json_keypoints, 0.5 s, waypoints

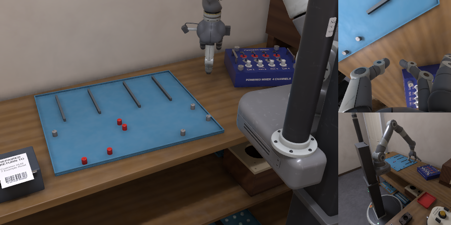R 602 36 918, 4 -3 -100, 89 -45 5, 25, tips 0 -25 176, 30 123 158, 0 23 178, -30 124 157. Base. Camera -567 599 1549, 79 -28 -55, -33 -94 0
{"arm": {"points": [596.5, 39.7, 1037.9, 581.5, 46.4, 916.9, 621.6, 26.4, 919.2], "thumb": [0.0, -25.2, 175.8], "index": [30.3, 123.2, 158.4], "middle": [0.0, 23.0, 178.1], "ring": [-30.3, 124.4, 157.3]}, "base": [0.0, 0.0, 0.000]}

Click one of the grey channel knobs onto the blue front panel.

{"arm": {"points": [560.2, 233.6, 1022.8, 543.9, 237.4, 901.9, 587.5, 227.7, 904.0], "thumb": [0.0, -25.3, 176.4], "index": [30.3, 124.9, 157.2], "middle": [0.0, 22.8, 178.4], "ring": [-30.3, 125.3, 156.3]}}
